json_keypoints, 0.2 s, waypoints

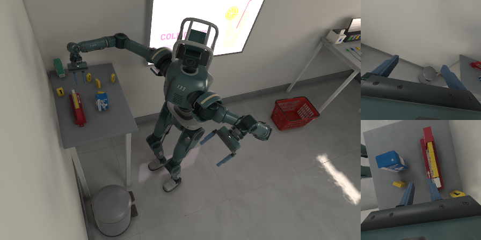R 494 -434 163, 11 41 -90, 97 -22 2, 34. L 269 464 410, 84 -6 -54, -5 -100 3, 110. Base. Camera 826 733 1298, -48 -42 -77, -79 59 17
{"right": {"points": [480.8, -483.6, 271.5, 467.8, -428.2, 162.5, 520.0, -440.3, 163.3]}, "left": {"points": [168.3, 471.2, 475.7, 265.3, 399.3, 412.0, 272.1, 529.1, 408.6]}, "base": [0.0, 0.0, 0.000]}

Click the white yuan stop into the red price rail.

{"right": {"points": [472.7, -480.0, 275.4, 459.1, -424.1, 166.8, 511.4, -436.1, 167.3]}, "left": {"points": [168.6, 471.1, 475.6, 265.6, 399.3, 411.9, 272.4, 529.1, 408.5]}, "base": [0.1, 0.0, 0.000]}
